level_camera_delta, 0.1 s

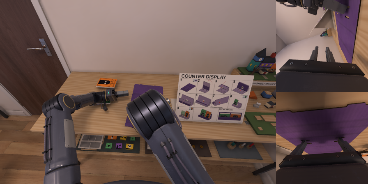R 51 685 495, 8 82 57, -99 0 14, 110. L -74 590 593, 99 -7 12, 2 91 41, 25. Base. Camera 1481, 0 70 72, 100 0 0

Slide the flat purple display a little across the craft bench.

R506501474500497500500 L500500500 B500500500
